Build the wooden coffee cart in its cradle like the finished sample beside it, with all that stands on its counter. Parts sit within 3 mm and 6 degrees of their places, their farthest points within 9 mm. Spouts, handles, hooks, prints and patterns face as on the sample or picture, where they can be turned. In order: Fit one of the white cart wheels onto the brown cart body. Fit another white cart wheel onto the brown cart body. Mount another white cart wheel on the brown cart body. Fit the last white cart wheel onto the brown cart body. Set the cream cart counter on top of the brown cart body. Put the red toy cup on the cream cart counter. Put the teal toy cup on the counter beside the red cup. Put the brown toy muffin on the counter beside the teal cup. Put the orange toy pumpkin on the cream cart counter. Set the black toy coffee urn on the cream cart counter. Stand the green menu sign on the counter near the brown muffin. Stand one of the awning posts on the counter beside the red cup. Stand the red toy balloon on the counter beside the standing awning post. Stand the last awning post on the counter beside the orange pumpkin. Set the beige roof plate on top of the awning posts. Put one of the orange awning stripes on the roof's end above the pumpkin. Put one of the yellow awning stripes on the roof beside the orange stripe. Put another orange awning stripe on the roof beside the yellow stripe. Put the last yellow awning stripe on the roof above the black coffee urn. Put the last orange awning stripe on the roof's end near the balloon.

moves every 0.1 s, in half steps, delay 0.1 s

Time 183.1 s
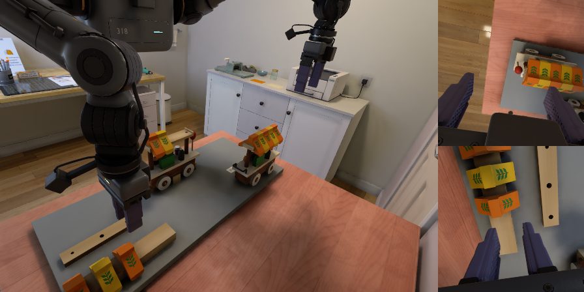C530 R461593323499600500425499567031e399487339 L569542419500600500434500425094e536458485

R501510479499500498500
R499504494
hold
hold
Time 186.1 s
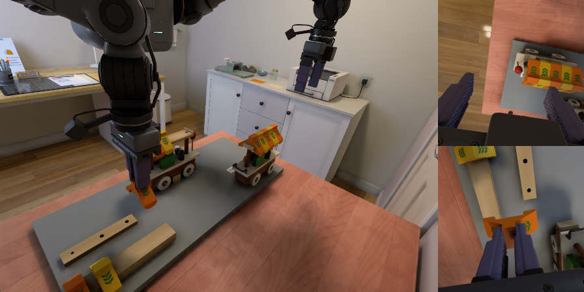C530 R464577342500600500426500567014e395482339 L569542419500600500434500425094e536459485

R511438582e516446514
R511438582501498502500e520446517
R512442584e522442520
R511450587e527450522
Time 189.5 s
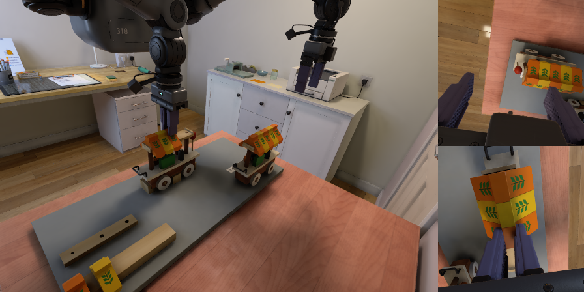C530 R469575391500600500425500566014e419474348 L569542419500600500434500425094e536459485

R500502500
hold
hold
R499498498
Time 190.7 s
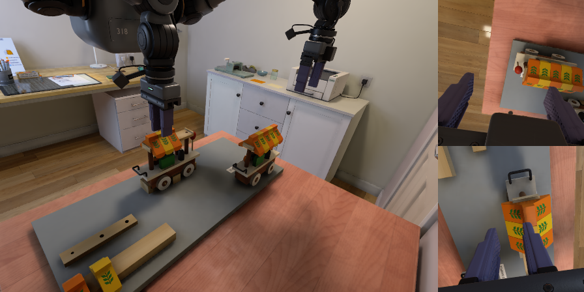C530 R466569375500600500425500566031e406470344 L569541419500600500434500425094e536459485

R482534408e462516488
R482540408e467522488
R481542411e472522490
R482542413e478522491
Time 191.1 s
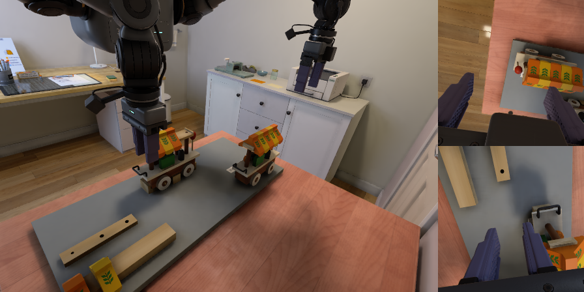C530 R462575354499600500425500567031e397474341 L569541419500600500434500425094e536459485

R483540410e478540489
R483542410
R480544409
R483542410
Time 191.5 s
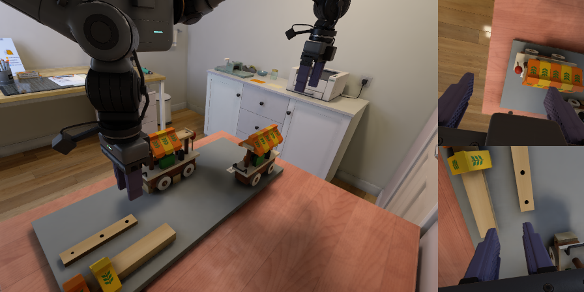C530 R458585335499600500425499567031e393482338 L569541419500600500434500425094e536458485

R483540412e503538496
R484538416
R484530434
R492520454
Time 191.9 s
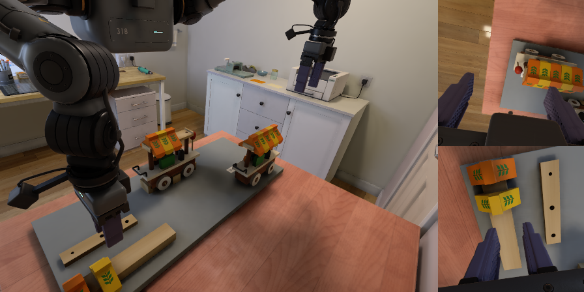C530 R454594315499600500425499567031e394489338 L569542419500600500434500425094e536459485

R498510479
hold
R500500500
hold
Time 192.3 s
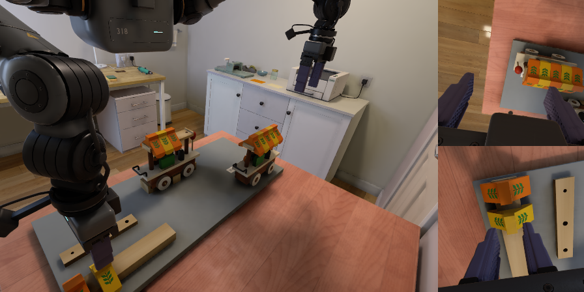C530 R453596309500600500425500567031e395491338 L569542419500600500434500425094e536458485

R500500500502502499500
hold
R500510500
R500526500
R501538502
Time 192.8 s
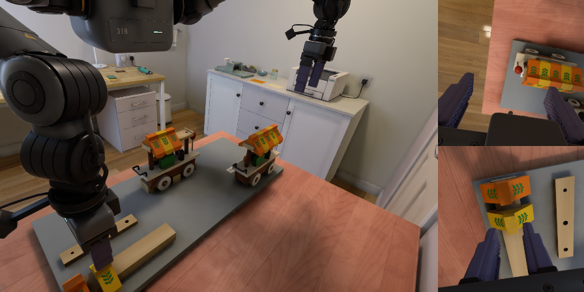C530 R453597309500600501426499567031e395492338 L569542419500600500434500425094e536458485

R501538502
R500528500
R500514500
hold
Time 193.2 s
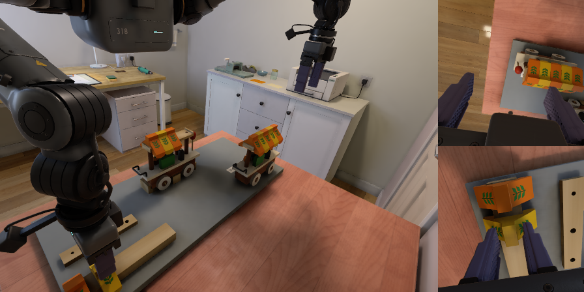C530 R453605309500600501426499567031e397496338 L569542419500600500434500425094e536458485

hold
R500498500500502500468
hold
hold
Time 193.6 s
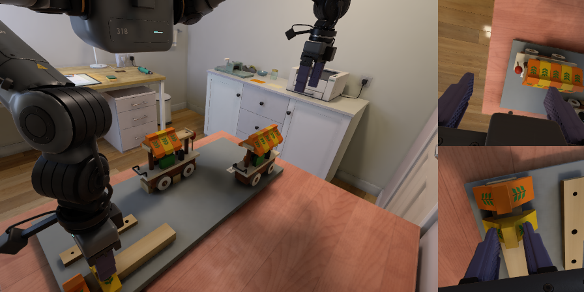C530 R453605309500600501426499568031e397496338 L569542419500600500434500425094e536458485

hold
hold
hold
hold
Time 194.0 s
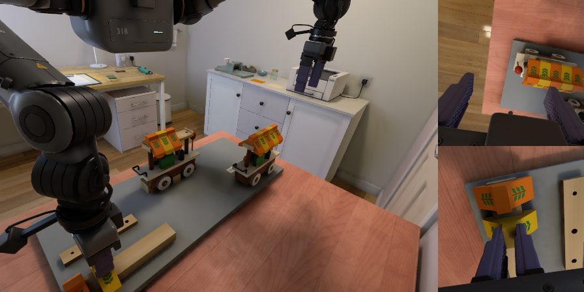C530 R453605309500600501427500568015e397496338 L569542419500600500434500425094e536458485

hold
R500490500
R500470500
R504450512
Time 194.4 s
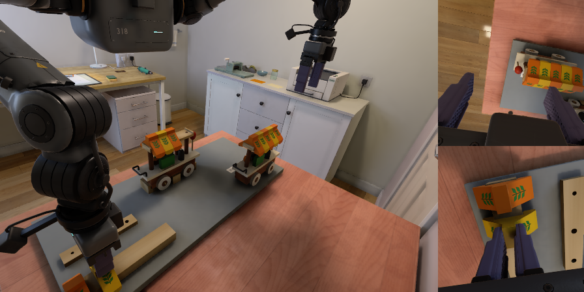C530 R453604309500600501426500568014e397496338 L569542419500600500434500425094e536459485

R508434532
R512430554500498500500
R520436573
R523444583
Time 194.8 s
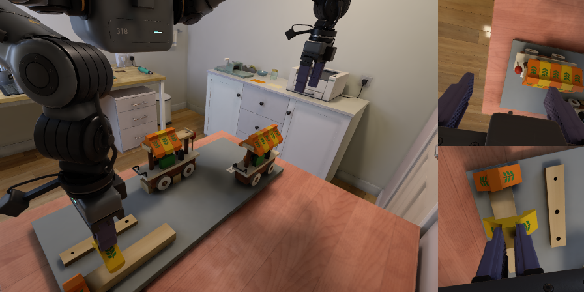C530 R455591316500600500426500567014e392489338 L569542419500600500434500425094e536458485

R523444587
R520444586
R522444586e512470505
R523444587e522450511
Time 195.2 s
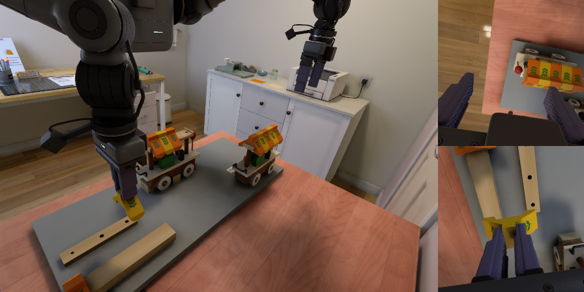C530 R459578335500600500426500567014e390483338 L569542419500600500434500425094e536459485

R523444587e527450513
R522446586e528452515
R523444587500498500500e532446519
R522450590e538454521
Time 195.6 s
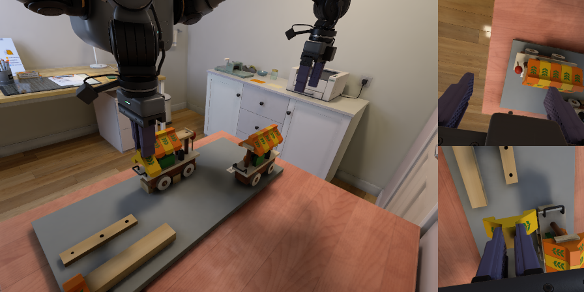C530 R464566354500600500426500567014e396473341 L569541419500600500434500425094e536458485

R524462594e544456524
R525476595e551458530
R527488599e560472529
R527500599e566490527
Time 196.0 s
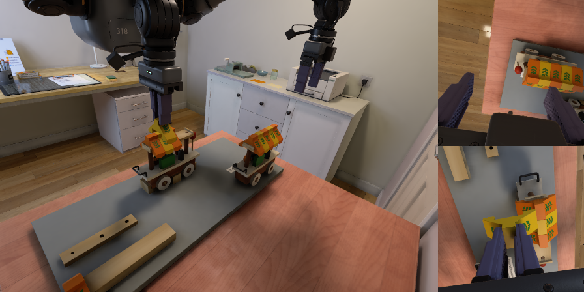C530 R469557375500600499425500567014e405463347 L569542419500600500434500425094e536459485

R526508597e568500528
R520522578e559510523
R510542545e544524511
R505552518e528530501
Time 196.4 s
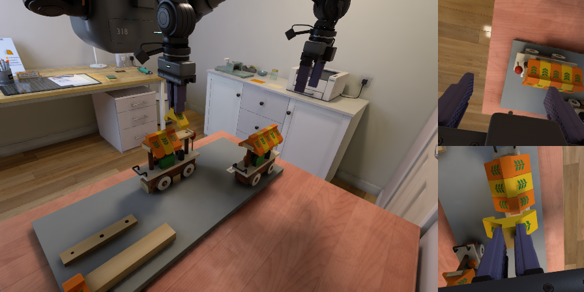C530 R473559395500600500425500567014e420462353 L569542419500600500434500425094e536459485

R503550505
R500536500
R499516498
hold
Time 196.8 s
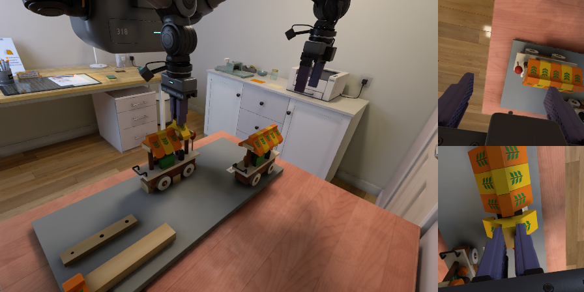C530 R474569397500600500425500567014e424468353 L569542419500600500434500425094e536459485

R500500500
hold
R497502499
R495504498
R494508497499500503500
R496514497
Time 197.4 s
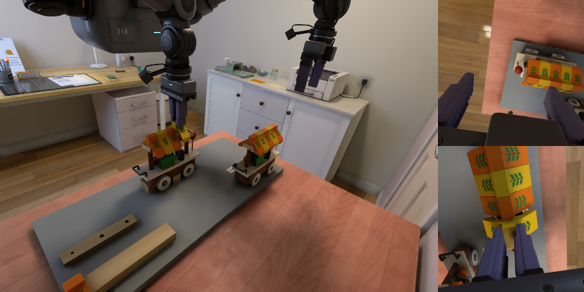C530 R474570397500600500425500567014e424469352 L569542419500600500434500425094e536459485

R500518500
R500520500
R498522501
R496526500
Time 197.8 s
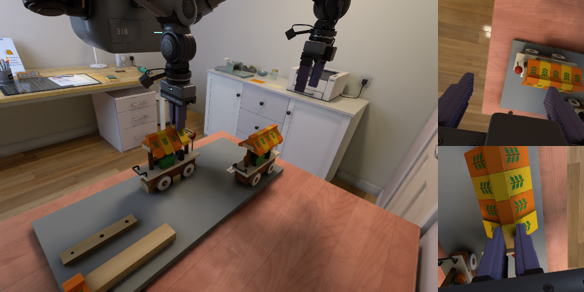C530 R473574397499600500425500566014e426471352 L569541419500600500434500425094e536459485

R494522501
R494522501
hold
hold
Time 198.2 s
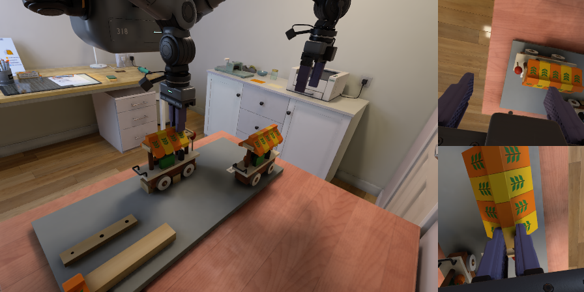C530 R473575397500600500425500566014e425472352 L569541419500600500434500425094e536459485

hold
R496512500
R498504501498500501512
R500502500
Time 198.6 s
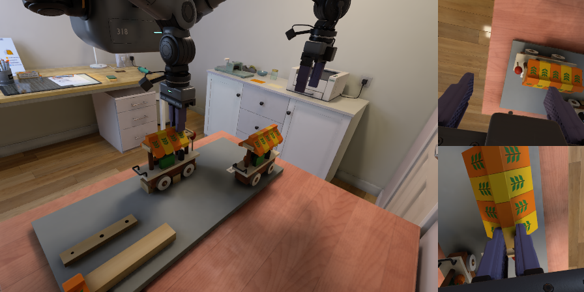C530 R473575397500600500425500566014e425472352 L569542419500600500434500425094e536459485

hold
hold
R500500500500500500500
hold
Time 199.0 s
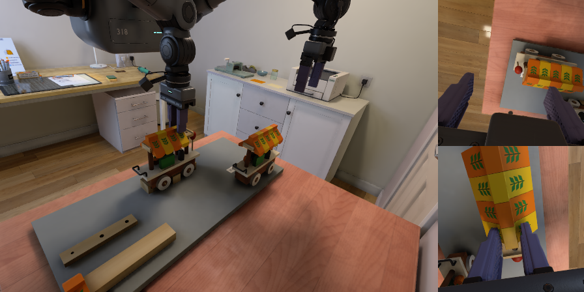C530 R473575397499600499425500566026e426472352 L569541419500600500434500425094e536459485

R499496498
R501484497
R498470492500500500505
R491468471e469474492
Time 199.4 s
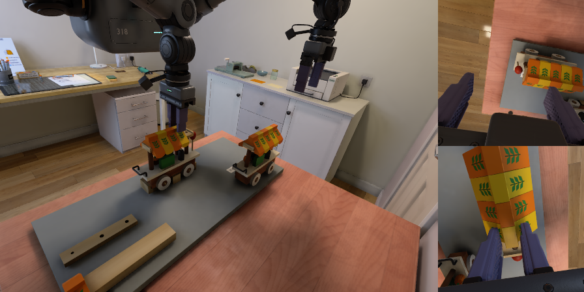C530 R473572396500600500425500566026e424470352 L569541419500600500434500425094e536459485

R483476446e450478481
R476488423e437492474
R472498407e431502471
R469508401e432508472
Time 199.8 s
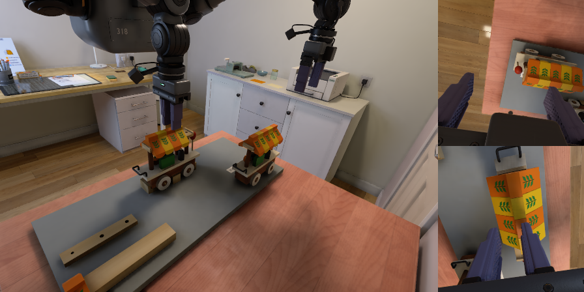C530 R470568385500600500425500566031e415467348 L569542419500600500434500425094e536459485

R470516403e439512478
R471528405e445516481
R471534405
R471536405
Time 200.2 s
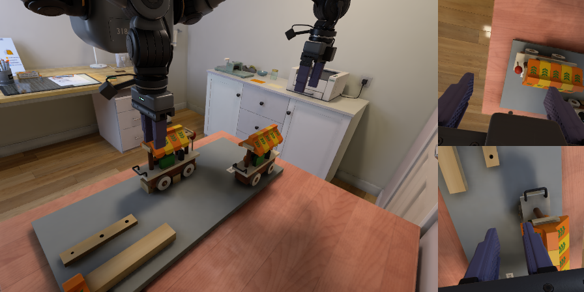C530 R464572364500600500425500566031e401470343 L569542419500600500434500425094e536459485

R472538407e459542483
R472538407
R472538407e467540488
R472536407e470538491
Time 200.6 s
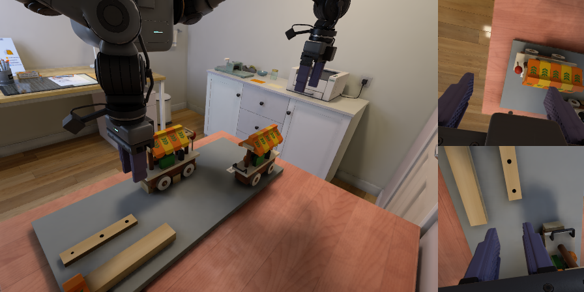C530 R458580343500600500425499566031e392477339 L569541419500600500434500425094e536458485

R470538407500502500500
R472536407
R473536408e495534496
R473536408e498534496
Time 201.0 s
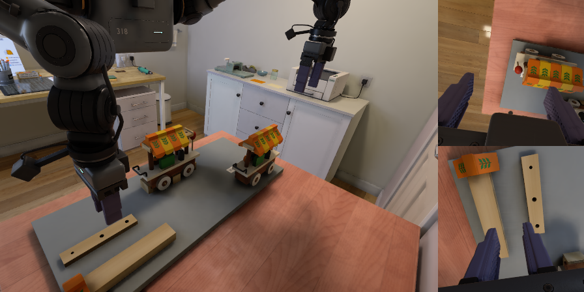C530 R451589320499600501426499567031e388487337 L569541419500600500434500425094e536458485

R473536413e508536498
R479528430e510532497
R487518453e508524498
R494510476e506510499
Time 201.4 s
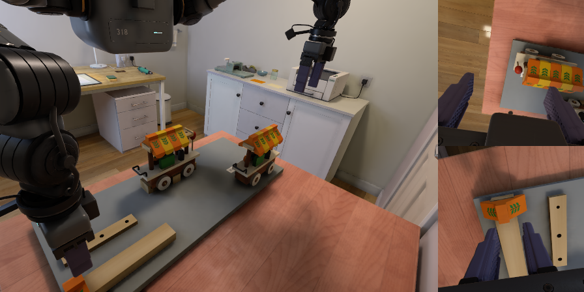C530 R446595304499600501426499567031e390492337 L569541419500600500434500425094e536459485

hold
hold
hold
hold
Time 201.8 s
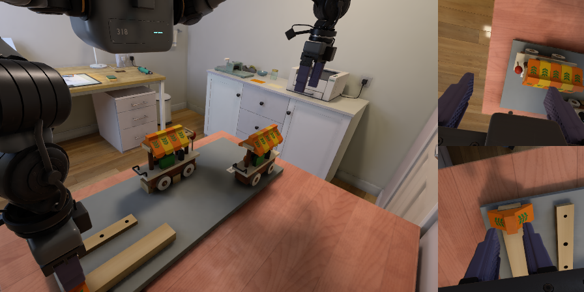C530 R445597301500600500426500567031e391494337 L569542419500600500434500425094e536459485

hold
R500518500
R498534501
R499540503
R501536502499500498500
